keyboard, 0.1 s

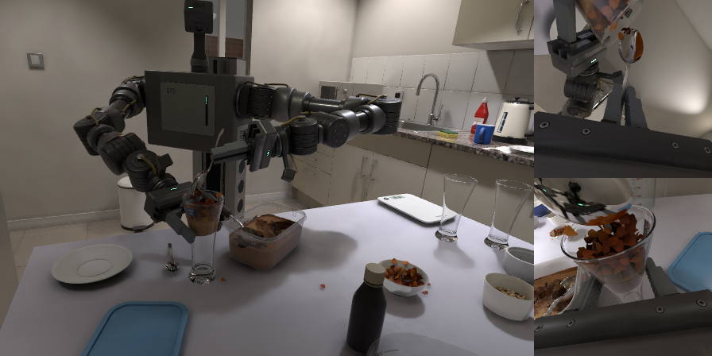R -109 292 577, 74 38 -56, -60 0 -80, 60. L -93 157 646, -88 17 -45, 12 -83 -54, 7. Camera 404, 2 29 96, 100 -6 0

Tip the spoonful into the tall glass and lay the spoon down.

R> x10 L> a2 r2 w2 k3 e2 l6 x7
